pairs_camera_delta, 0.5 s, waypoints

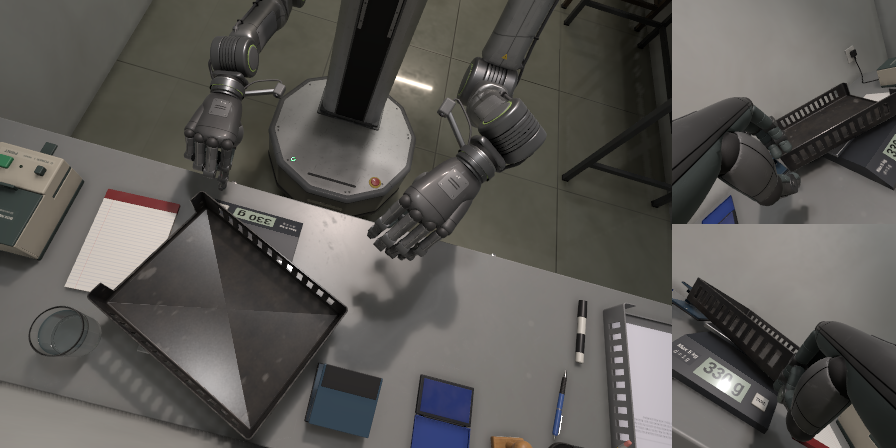R -225 -82 787, -21 86 47, -1 48 -88, 0, tips 25 53 96, 20 57 148, 7 52 88, -12 47 79, -27 46 71. L 82 6 677, -52 50 69, 52 -45 72, 31, tips 18 -31 148, 25 -80 149, 5 -80 149, -15 -81 145, -33 -83 130. Camera 814, 15 -36 -92

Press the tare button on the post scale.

R: position x=-4 y=+19 z=+19 rotation rx=-0.9 ry=-0.1 rz=-0.1 thumb thumb_x=+0 thumb_y=+0 thumb_z=+0 index index_x=+0 index_y=+0 index_z=+0 middle middle_x=+0 middle_y=+0 middle_z=+0 ring ring_x=+0 ring_y=+0 ring_z=+0 little little_x=+1 little_y=+0 little_z=+0 | L: position x=+35 y=-11 z=+2 rotation rx=+0.7 ry=+0.6 rz=-1.2 grip=-1 thumb thumb_x=+0 thumb_y=-1 thumb_z=+0 little little_x=+0 little_y=-1 little_z=+0
